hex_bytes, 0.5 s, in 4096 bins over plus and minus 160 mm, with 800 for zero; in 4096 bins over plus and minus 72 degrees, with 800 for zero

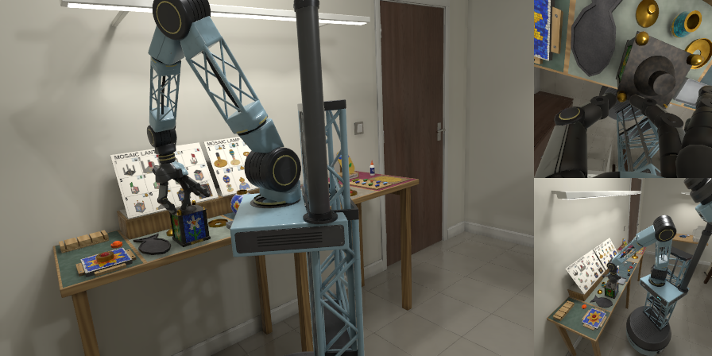R -368 340 1288, 6 100 7, 65 -9 76, 22, tips 0 -24 176, 30 122 159, 0 21 178, -30 122 159. Base. Camera 502, -2 20 98, 100 9 0

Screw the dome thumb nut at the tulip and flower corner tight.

80280180580588721EDBA8008008008008057EE8008008008008047F2800800800
